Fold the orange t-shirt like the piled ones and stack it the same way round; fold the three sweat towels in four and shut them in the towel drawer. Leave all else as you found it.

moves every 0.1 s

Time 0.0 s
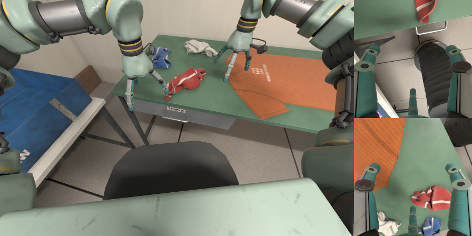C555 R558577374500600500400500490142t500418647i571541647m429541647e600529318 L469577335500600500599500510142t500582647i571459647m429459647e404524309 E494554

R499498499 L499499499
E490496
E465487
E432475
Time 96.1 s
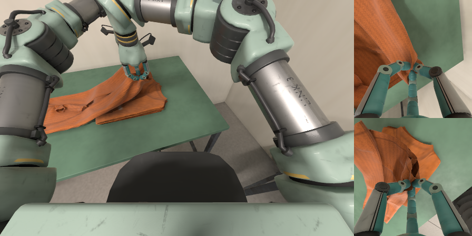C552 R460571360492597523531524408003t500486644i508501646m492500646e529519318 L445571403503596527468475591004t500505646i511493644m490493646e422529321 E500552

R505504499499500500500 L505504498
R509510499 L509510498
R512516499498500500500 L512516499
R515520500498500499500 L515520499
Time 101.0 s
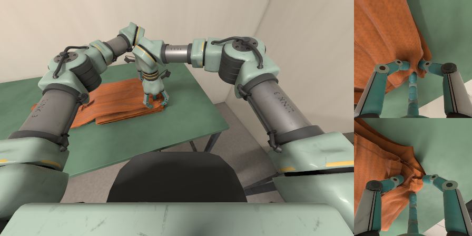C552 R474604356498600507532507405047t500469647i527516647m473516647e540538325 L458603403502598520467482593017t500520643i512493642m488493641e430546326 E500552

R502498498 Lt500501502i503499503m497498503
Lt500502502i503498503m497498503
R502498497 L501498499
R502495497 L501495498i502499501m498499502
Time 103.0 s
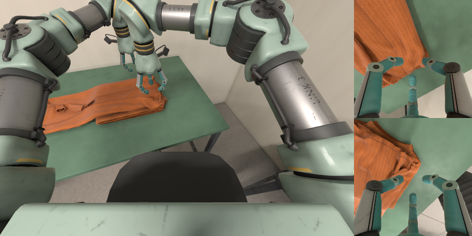C552 R474579354498600507532507405047t500469647i527516647m473515647e540521321 L446579396499598518468483593046t500531646i527484646m474485647e419530321 E500552

hold
hold
B500502500
B498506500
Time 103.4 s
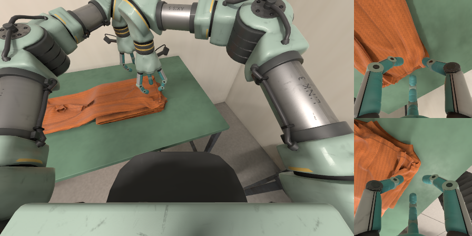C552 R473579354498600507532507405047t500469647i527516647m473515647e539521321 L446579396499598517468483593046t500531646i527484646m474485647e419530321 E500552

B496513500
B493521500
B491529500
L497499497 B489536500
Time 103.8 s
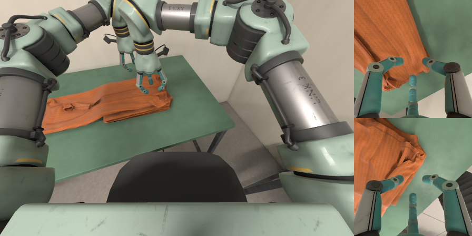C552 R473579353498600507532507405047t500469647i527516647m473515647e541521322 L446578395499598517468483593046t500531646i527484646m474485647e420530321 E500552

R498499498 B487542500
B486547500
B484551500
B482556500
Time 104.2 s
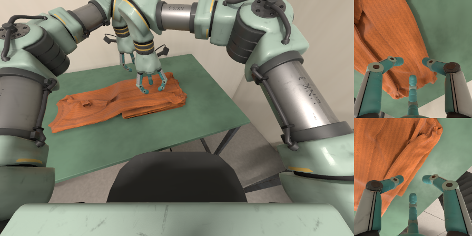C552 R473579353498600507532507405047t500469647i527516647m473515647e542521322 L446579395499598517468483593046t500531646i527484646m474485647e421530321 E500552

B481560500
B481563500
L499499498 B480566500
B479567500
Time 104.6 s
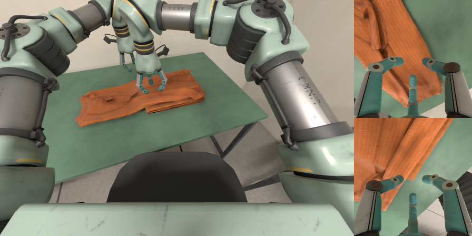C552 R473579353498600507532507405047t500469647i527516647m473515647e543521322 L446579396499598517468483593046t500531646i527484646m474485647e422530322 E500552

B479568500
B480567500
B480566500
B480564500
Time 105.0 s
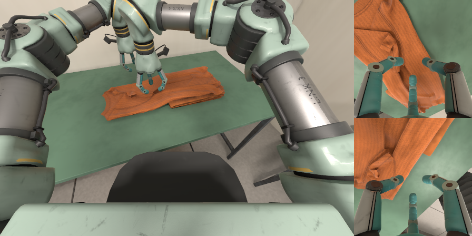C552 R474579353498600507532507405047t500469647i527516647m473515647e543521322 L446579396499598517468483593046t500531646i527484646m474485647e423530322 E500552

B481562500
B482558500
B483554500
B485549500
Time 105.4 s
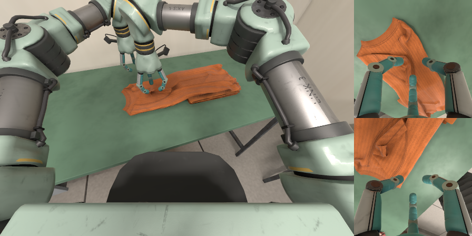C552 R474579354498600507532507405047t500469647i527516647m473515647e543521322 L446579396499598517468483593046t500531646i527484646m474485647e422530322 E500552

B487544500
B488537500
B490531500
B492524500
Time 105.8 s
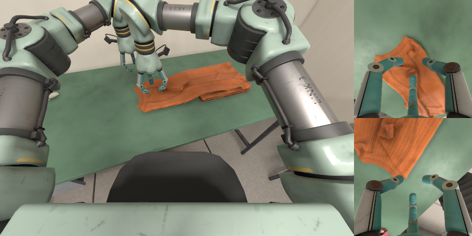C552 R474579354498600507532507405047t500469647i527516647m473515647e542521322 L447579396499598517468483593046t500531646i527484646m474485647e421530321 E500552

B495517500
B497510500
hold
hold
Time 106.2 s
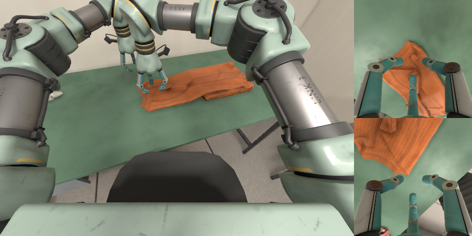C552 R474579354498600507532507405047t500469647i527516647m473515647e541521321 L447579396499598517468483593046t500531646i527484646m474485647e420530321 E500552

hold
hold
hold
hold
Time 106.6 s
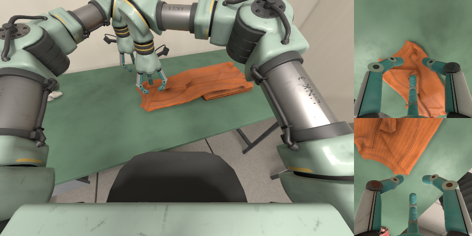C552 R473579353498600507532507405047t500469647i527516647m473515647e540521321 L446579396499598517468483593046t500531646i527484646m474485647e419530321 E500552

hold
hold
R501501499500507501500m499501500 L502500499500507501500t500501500m499499500
R499503500499514502500 L501503500500514502500
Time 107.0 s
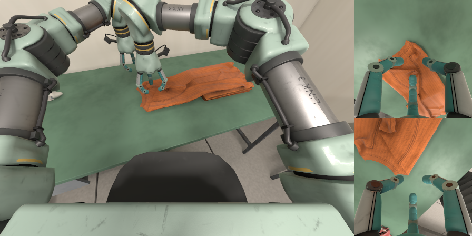C552 R473579354498600507528507404047t500469647i527516647m473516647e540521321 L446579396500598517471483594047t500531646i527484646m473484647e419530321 E500552

R497505500499520502500 L501505501500520503500
R496505501499522502500 L501506502501522503500m499500500
R495506502499523502500 L502506502501523503500
R495507502499523503500 L502506502501523502500
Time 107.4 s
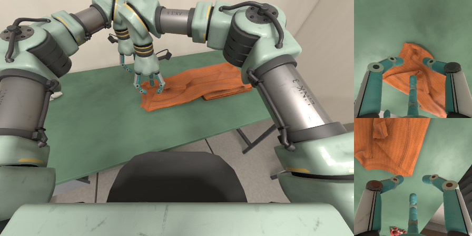C552 R472581354497600506504506400047t500469647i527516647m472516647e538523322 L446581397501598518496482598048t500532646i527484646m472484647e419531321 E500552

R495508502499523503500 L501507502500523503500
R495508502499523503500 L501508503500523503500
R494508503499523502500 L502509504500523503500
R494509503499523502500 L502509504501522503500
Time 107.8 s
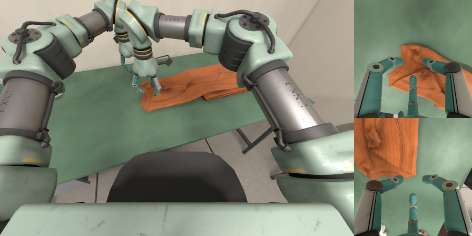C552 R470584356496600506478504403047t500469647i527516647m472516647e537526322 L446584398502598517522483596048t500532646i527484646m472484647e420533322 E500552

R494509502499523502500 L502509504501522503500
R494509502499523503500 L502509503501522503500
R494510502499522503500 L502510503500523503500
R494511503499522503500 L502511503500523503500
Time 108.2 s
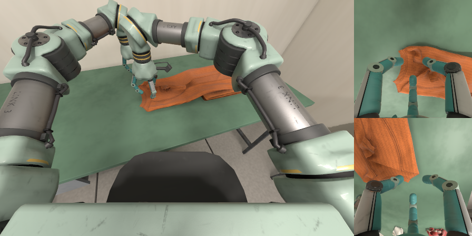C552 R467588357494600505454502411047t500469647i527516647m472516647e535530323 L447588400503598517546483587048t500532646i527484646m472484647e422535323 E500552

R494511503499523503500 L502511504500523503500
R494511503499523503500 L502511503501523502500
R494512502499523502500 L502511503501522502500
R495512502499523502500 L501512502501522503500
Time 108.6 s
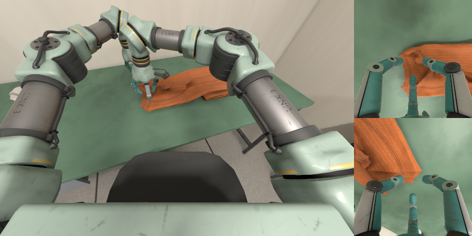C552 R465592358493600506432499426047t500469647i527516647m472516647e533534323 L447592402505599516567484572048t500532646i527484646m472484647e425537324 E500552

R495512501499523502500 L501512502501522503500
R496513501499522503500 L501513501500523503500
R497513501499522503500 L502513501500523503500
R498513501499522503500 L502513500500523503500
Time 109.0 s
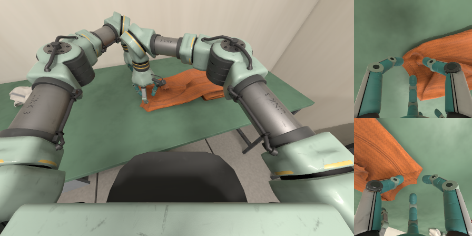C552 R463597359492599506416496446047t500469647i527516647m472516647e531538324 L447597403506599515584487552048t500532646i527484646m472484647e429540325 E500552

R499514500499523503500 L501513499501522503500
R499514499499522502500 L501514498501521503500
R500516499499516501500 L501515498500516502500
R501517498499509499500 L501517498
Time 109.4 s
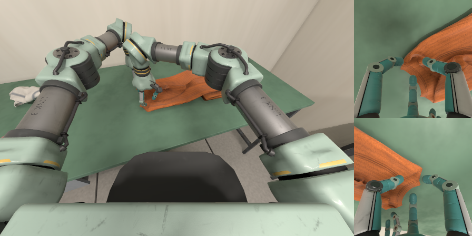C552 R463602359491599507406494466047t500469647i527516647m472516647e531542324 L447602404507599514594489533048t500532646i527484646m472484647e431543325 E500552

R501520499 L501520497499503501500
R501522499499501498500 L501522497
R501523499499500498500 L501523496499500501500
R501522499499499498500 L501522496499500501500
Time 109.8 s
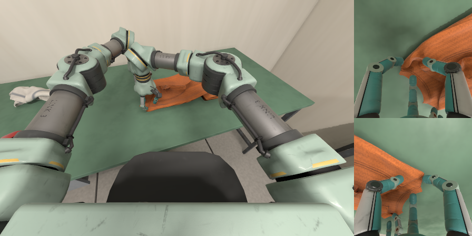C552 R463610359494600506405496468047t500469647i527516647m472516647e530546324 L447610404506599512594490532048t500532646i527484646m472484647e433548326 E500552

R501519498499499498500 L501518496499500501500
R501515498500500498500 L501515496499500501500
R501509498
R501504499500500499500t500499500 L501504496
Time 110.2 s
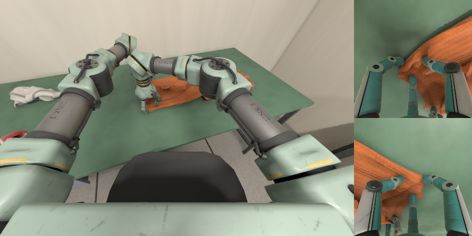C552 R463614359496600505405498468047t500469647i527516647m472516647e528549324 L447614404505599511594491532047t500532646i527484646m473484646e437551327 E500552

Rt500499500
L501502496
R501502499
Rt500498500i501500500
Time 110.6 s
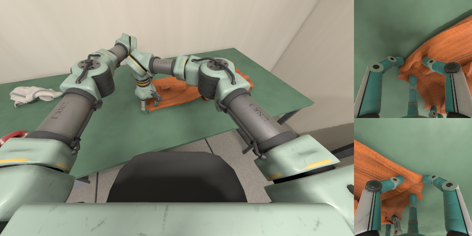C552 R463614360497600505405498467047t500469646i527516647m472516647e527549324 L447614404505599511594492532047t500532646i527484646m474485645e438552327 E500552

Lm498499502
Rt500504501i496498500m504497500 Lt500496500i496502500m502501501
Rt500503501 Lm502502501
R502502499t500504500i496498500m504497500 L502502497t500496500m503502501
R501502500t500505500i496497500m505498500 Lt500496500i496502500m503502501
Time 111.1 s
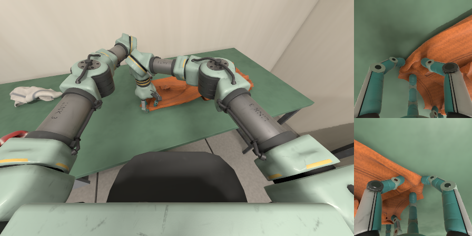C552 R463614360497600505405499468040t500471647i524514647m476514647e527549324 L447614404505599511594492532039t500528646i524486646m477486646e438552327 E500552

R501502500i496497500m505498500 L503502497t500496500m503502501
R501502500t500504500i496497500m505498500 L503501496t500496500i496502500m503502501
R502502500t500504500i496498500m504497500 L504501496t500496500i496502500m503502501
R502502500t500504500i496498500m504497500 Lt500496500i496502500m502502501
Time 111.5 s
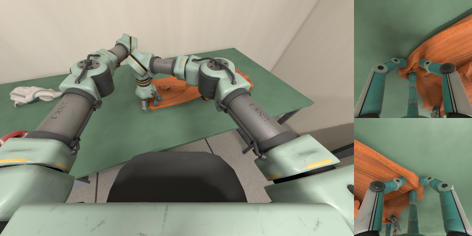C552 R463614360497600505405499468030t500476646i519511647m481511647e527549324 L448614404505599511594492532029t500523646i520488646m482489646e438552327 E500552

R502502500t500504500i496497500m504497500 L503501497t500496500i496502500m502502501
R502502500t500504501i496497500m505497500 L503501496t500495500i496503500m502502501
R502502500i496497500m505497500 L503501496t500495500i496503500m503502501
Rt500499501i495497500m505497500 L503501496t500495500i496503500m503502501
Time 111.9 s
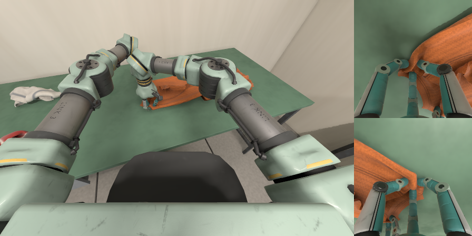C552 R464614361497600505405499468019t500480647i515509647m486508647e527549324 L449614404505599511594492532020t500518647i516491647m486491646e437552327 E500552

R501502500t500498500i495497500m505497500 Lt500495500i496503500m503502501
Ri495497500m505497500 L502501497t500495500i495503500m503503501
R502502500i495497499m506497499 L502501497t500494499i495503499m504503500
R502502500i495497499m506497499 Lt500493499i494503499m504503500
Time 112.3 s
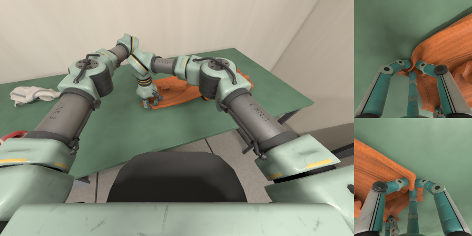C552 R464614361497600505405498467012t500480646i510506647m491505647e527549324 L449614404505599511594492532012t500514647i513493648m489493647e437551327 E500552

Ri495497500m506497499 L502502496t500493499i494503499m505504499
Ri495497500m506497499 Lt500499499i494503499m500501499
Ri498499499m507496499 Lt500496498i496502498m503503498
Rt500511496i483491489m518491488 Lt500484491i480511487m518512488
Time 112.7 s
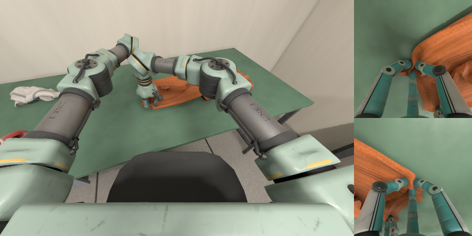C552 R464614361496600505405498467010t500479646i508504648m492503649e528549324 L450614404505599512594492532010t500513647i511494648m490493647e437551327 E500552

Rt500524488i469483474m532483472 Lt500472483i468518473m532519475
Rt500531480i460479459m540479457 Lt500466476i461522461m538523462
Rt500527482i461481461m539481459
Lt500468476i462522462m537521463
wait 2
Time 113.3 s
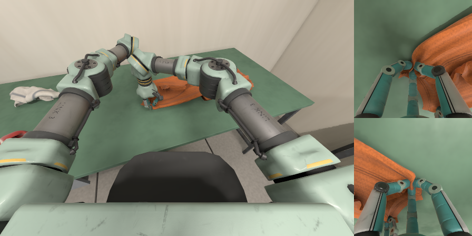C552 R464614361496600505406498467003t500485644i508501646m494500647e528550324 L450614404505599512594491532004t500509646i510495647m492495646e437551327 E500552

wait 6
R502497499501500501500 L501496497
R503492499502500502500 L502491497501500500500
R504485499 L503485497503500500500
R505480499503500502500 L504480496
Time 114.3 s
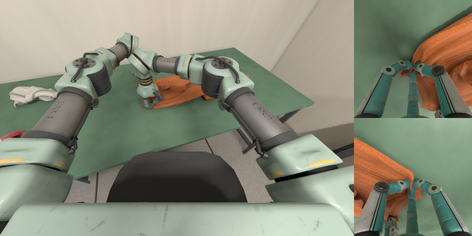C552 R464613361495600506406497467000t500486643i504501645m496501647e530548324 L450613404505599512594491532004t500509646i510495647m492495646e435550326 E500552

R504476499503500502500t500525484i466481464m537480460 L504476496504500499500
R505474499503500503500 L505474497504500499500
R507472499503500503500 L507473498504500499500
R508471499503500503500 L508470499504500499500
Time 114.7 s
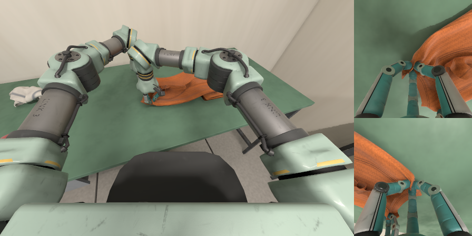C552 R466605361492599510406496467000t500486643i504501645m495501647e534544325 L452605404506598517594489531004t500509646i510495647m492495646e429545325 E500552

R510468500503500503500e514487502 L510468499505500499500
R511466500503500503500e516486501 L511465499505500499500
R513464500504500503500e518485501 L511465498506499499500
R514464500504500503500 L513464499506499499500
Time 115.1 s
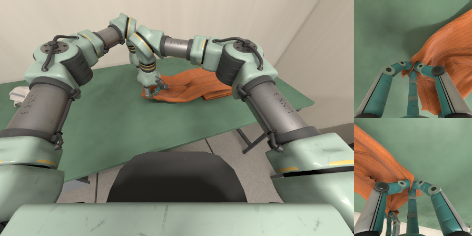C552 R469595362489598513406494467000t500486643i504501645m495501647e540538325 L455595404507597522594486531004t500509646i510495647m492495646e427539324 E500552

R515465501504500503500 L514465499506500499500
R516467501503500503500 L514466500505500499500
R516469502503500502500 L515469500504500500500
R516470502 L515471501504500500500
